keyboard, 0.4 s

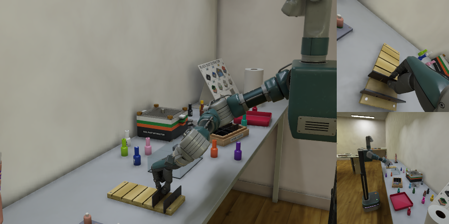R -32 547 1010, -7 100 6, -80 -9 60, 0, tips 15 37 124, 18 51 125, 6 44 72, -10 40 64, -22 39 58. Base. Camera 1488, 0 27 96, 100 2 0

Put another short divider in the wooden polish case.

> d17 r60 w34 q2 thumb 0 1 -1 middle 0 0 -3 ring 0 0 -3 little 1 1 -2
